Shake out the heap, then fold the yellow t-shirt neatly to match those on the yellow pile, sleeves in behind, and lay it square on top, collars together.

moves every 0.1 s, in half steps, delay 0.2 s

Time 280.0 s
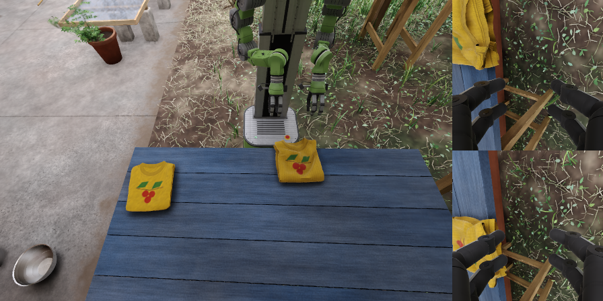C556 R547718452497585447504553585055t518464647i518536647m482536646r482464647e516693549 L596718451497585447504553585056t519536646i518464647m482464647r482535646e623687554

R500514480484496500500 L494514479484502502500
R501518474480494498500t500498500 L493516473480504502500i500497500
R501518470478494498500 L493518469478504500500
R501518470476494499500 L491520469476502501500
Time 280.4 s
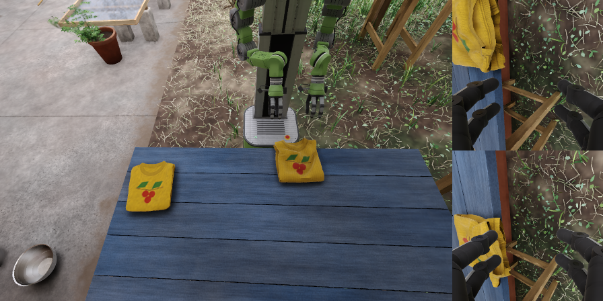C556 R547720447499579439502561579075t518455647i518546647m482546646r482454647e515694552 L595720447495579439504561579075t519546646i518455647m482454647r482546646e623689555

R501520470476492499500 L489520469476504503500
R499520470476492499500 L491520469476504503500
R499520470476494499500 L493520469476504503500
R501520470476494499500 L490520467476504503500
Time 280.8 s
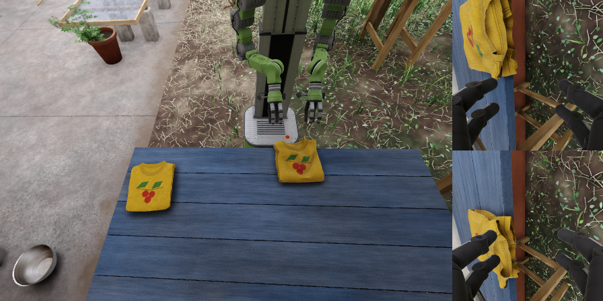C556 R547724440504567426499574567076t518454647i518546647m482546646r482454647e514696556 L593724439493567427506574567076t519546646i518454647m482454647r482546646e624692557

R501520470476494499500 L490520467476502503500
R499522470476494499500 L490520467476502503500
R501520470478494498500 L491520469478504502500
R501518474480494498500 L493518473480504502500
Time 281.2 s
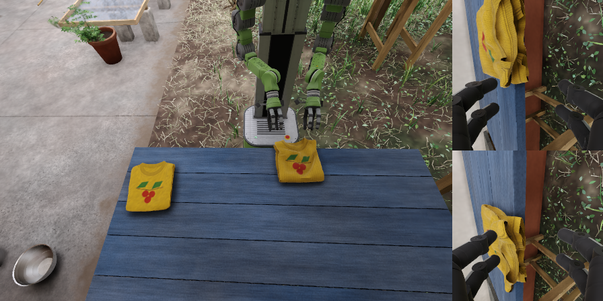C556 R547729433508553416496585553076t518454647i518546647m482546646r482454647e514698557 L590728431490553416505585553076t519546646i518454647m482454647r482546646e623695556

R500516478482494500500 L493516475482502502500
R498512484486496500500 L494512481486502500500
R499506488490498499500 L497508488490502499500
hold
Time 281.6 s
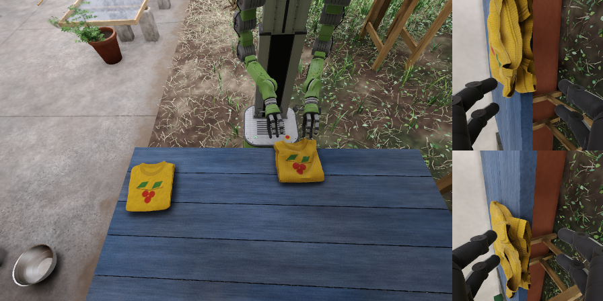C556 R547732426512541409495591540076t518454647i518546647m482546646r482454647e515700556 L589732424487541410505591540076t519546646i518454647m482454647r482546646e622697553

R502500500 L500500500
hold
hold
R500500498498502500500t500497500i500503500m500503500r500497500 L500500498498502500500t500503500i500498500m500498500r500503500
